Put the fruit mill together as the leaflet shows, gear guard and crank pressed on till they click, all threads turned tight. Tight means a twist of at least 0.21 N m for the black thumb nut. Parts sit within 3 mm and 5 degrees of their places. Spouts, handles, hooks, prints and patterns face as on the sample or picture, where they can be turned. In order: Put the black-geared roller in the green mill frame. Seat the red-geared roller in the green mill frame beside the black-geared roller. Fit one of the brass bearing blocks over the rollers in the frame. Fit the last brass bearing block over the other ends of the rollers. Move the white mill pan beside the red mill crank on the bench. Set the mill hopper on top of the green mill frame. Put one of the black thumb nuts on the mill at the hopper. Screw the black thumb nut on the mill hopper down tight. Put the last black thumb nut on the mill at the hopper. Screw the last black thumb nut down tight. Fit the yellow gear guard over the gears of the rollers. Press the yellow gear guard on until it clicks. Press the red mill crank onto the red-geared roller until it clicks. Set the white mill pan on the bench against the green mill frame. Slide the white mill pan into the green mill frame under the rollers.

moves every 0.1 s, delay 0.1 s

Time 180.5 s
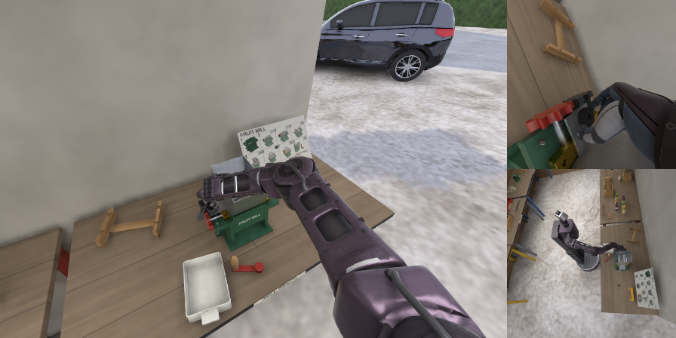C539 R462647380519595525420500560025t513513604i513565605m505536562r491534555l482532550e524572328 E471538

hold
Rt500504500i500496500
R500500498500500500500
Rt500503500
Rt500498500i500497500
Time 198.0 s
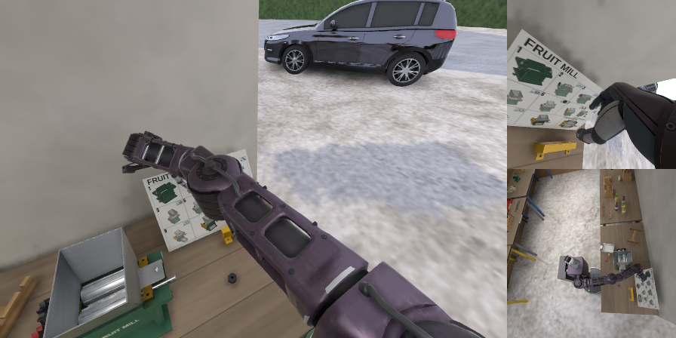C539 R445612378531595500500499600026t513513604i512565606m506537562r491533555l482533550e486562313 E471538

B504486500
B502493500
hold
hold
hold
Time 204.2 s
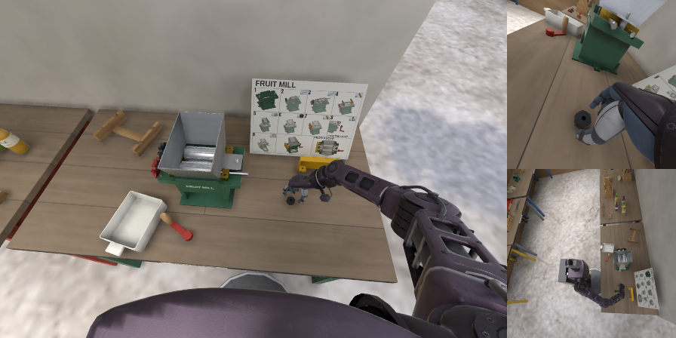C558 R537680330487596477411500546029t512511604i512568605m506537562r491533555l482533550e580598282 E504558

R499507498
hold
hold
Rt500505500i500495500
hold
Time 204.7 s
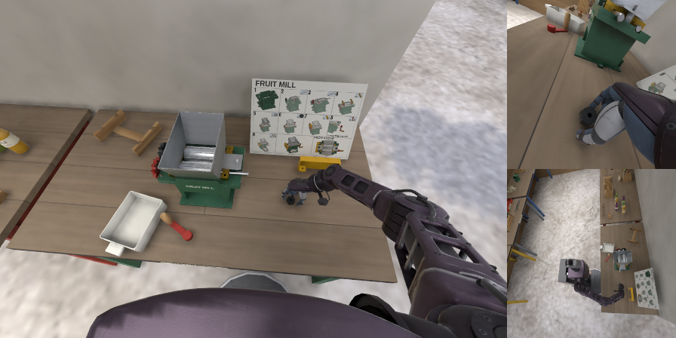C558 R536684330488596477411500546029t512511604i512568605m506537562r491533555l482533550e577601282 E504558

Rt500505500i500495500
Rt500504500i500494500
Rt500504500i500494500
Rt500504500i500494500
Rt500504500i500494500
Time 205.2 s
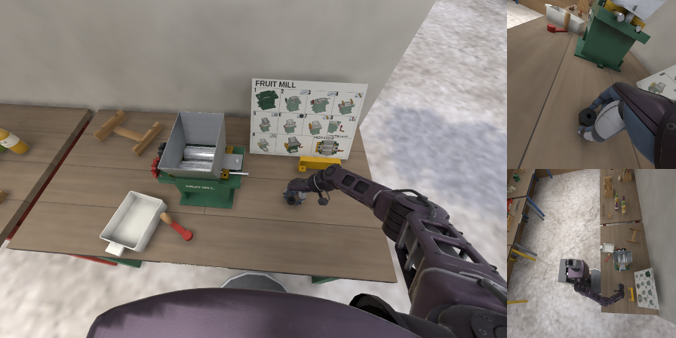C558 R536684330488597477411500546019t513517604i512560606m506537562r491533555l482533550e577600282 E504558

Rt500502500i500496499
Rt500507499i501492498m500500499r500501499l501500499
Rt501512497i502488496m500500497r500500497l501500498
Rt501514496i502487496
Rt501515496i502486496m500500497r500500498l501500498
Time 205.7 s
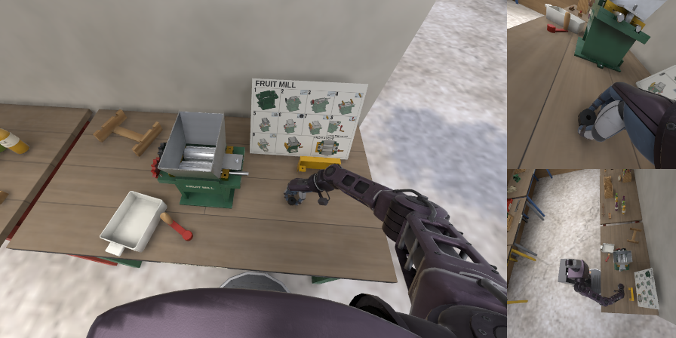C558 R536684330488597477411500546016t512518605i512556605m506537561r491534554l482533549e577600282 E504558

Rm500500497r500500498l501500498
Rr500500498
Rm500500497r500500498l500500498
hold
Rt502514497m500500498r500500498l500500498
Rm500500498r500501498
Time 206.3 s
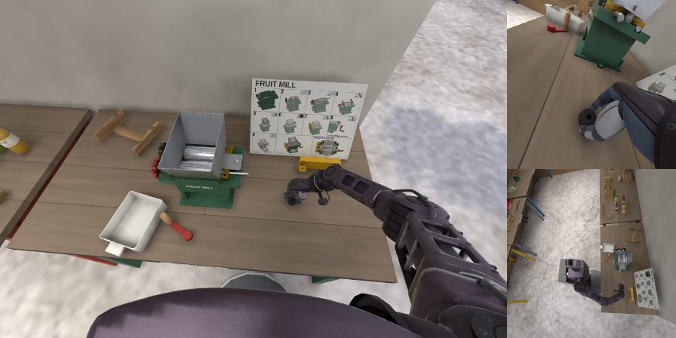C558 R536684330488597477411500546015t512519604i512556605m506537555r492533550l482533546e577600282 E504558

R499499500
Rm500501498r500501498l500501498
hold
hold
R499493499
R499485499r500501500l500501500
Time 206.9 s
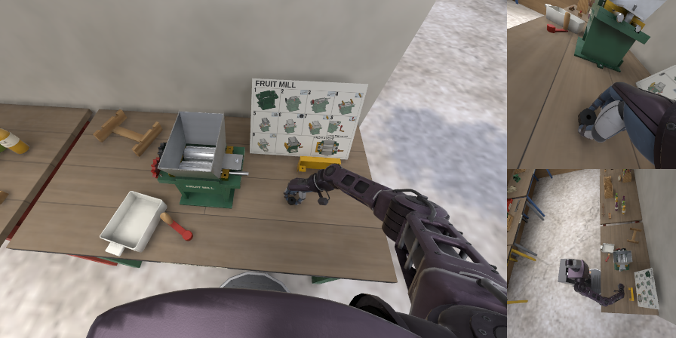C558 R536684330488596477411500546016t513519604i512556605m506538553r492534548l482534543e577600282 E504558

R500475500
R499470499e523479502
R499473499
R499480499t501514497r500501499
R499489500
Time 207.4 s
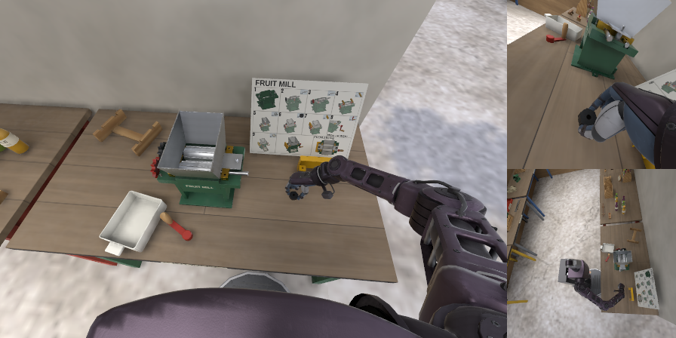C558 R536671330488597477411500546016t513519604i512556605m506538552r492535548l481535543e586592282 E504558

R499494500
hold
hold
R499500499
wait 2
R492495502500498500500
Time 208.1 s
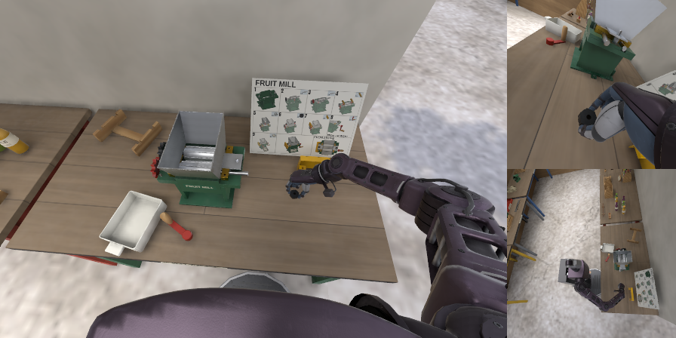C558 R536669330488597477411500546016t513519604i512556605m506538552r492536547l481535543e587591282 E504558

R485489506500497500500
R474480511500494500500
R466473515500492500500
R460465517500491500500
R458460517500490499500e479480526
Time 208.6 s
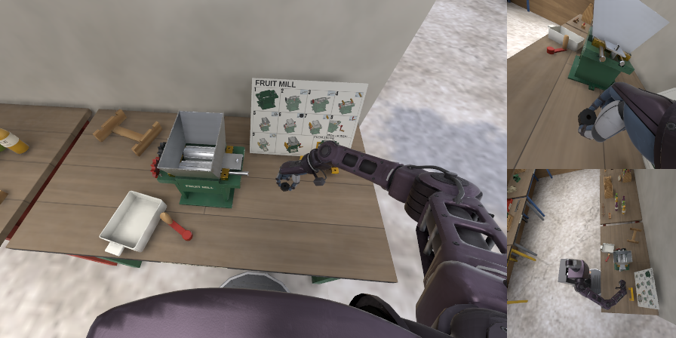C558 R526661335489596476408500538016t513519604i512556605m506538552r492536547l481535543e583588288 E504558

R457458515500491499500e477478527
R456458515500491500500e474479524
R455460515500492500500e469482523
R453462515500493500500e464484522
R453472513501494500500e461487519
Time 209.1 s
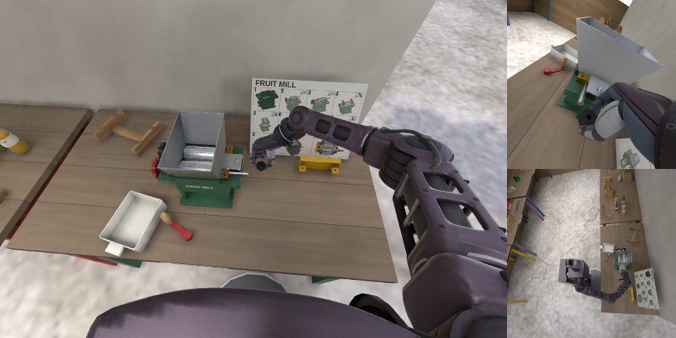C558 R504641343494597474403500523016t513519604i512556605m506538552r492536547l481535543e570579301 E504558

R456482511501495500500
R466494507500496500500
R476500503500497500500
R487503500
R495501500
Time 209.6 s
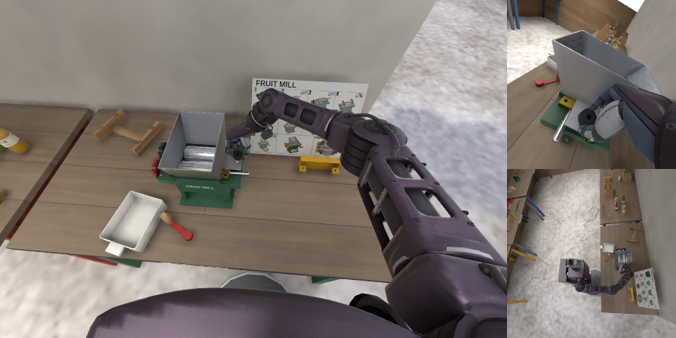C558 R488635347496597474401500516016t513519604i512556605m506538552r492536547l481535543e553576307 E504558

hold
hold
hold
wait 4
R499500498
hold
